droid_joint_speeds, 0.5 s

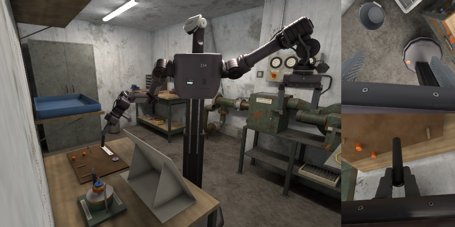R joints -40 19 46 126 -46 -67 90, 285 -542 1031, 27 -52 -81, 88 47 0, 17. L joints 142 48 -141 89 -84 32 117, 500 376 1266, 0 0 -100, 0 -100 0, 110. Torso joints 901. Base. Camera 1223 -33 1410, -96 -11 -25, -12 99 0

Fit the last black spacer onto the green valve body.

[0.72, 0.26, -0.80, -0.01, 0.13, -0.81, 0.21, 1.00, 0.00, 0.00, 0.00, 0.00, 0.00, 0.00, 0.00, 0.00, 0.000, 0.000, 0.000, 0.000]
